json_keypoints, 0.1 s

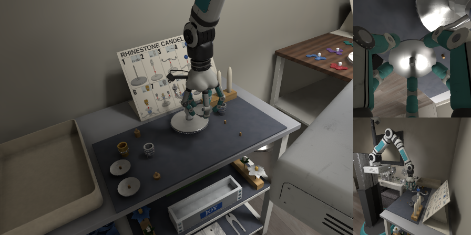R 545 -71 980, 0 0 -100, -30 -96 0, 62, tips 0 -39 146, 37 -13 146, 23 31 146, -23 31 146, -36 -12 146. Base. Camera 85 414 1437, 63 -50 -59, -68 -73 -10
{"arm": {"points": [545.6, -71.0, 1100.2, 557.4, -31.9, 980.1, 533.2, -110.3, 980.2], "thumb": [0.0, -39.2, 146.2], "index": [37.0, -12.7, 146.1], "middle": [23.2, 31.5, 146.1], "ring": [-22.6, 31.5, 146.0], "little": [-36.1, -11.7, 146.3]}, "base": [0.0, 0.0, 0.000]}

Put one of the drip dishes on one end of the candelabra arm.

{"arm": {"points": [545.6, -71.0, 1100.0, 555.4, -38.5, 980.0, 535.1, -103.8, 980.1], "thumb": [0.0, -40.2, 146.1], "index": [36.0, -12.7, 146.1], "middle": [23.2, 30.5, 146.1], "ring": [-22.6, 30.4, 146.0], "little": [-35.1, -11.7, 146.3]}, "base": [-0.1, -0.1, 0.000]}
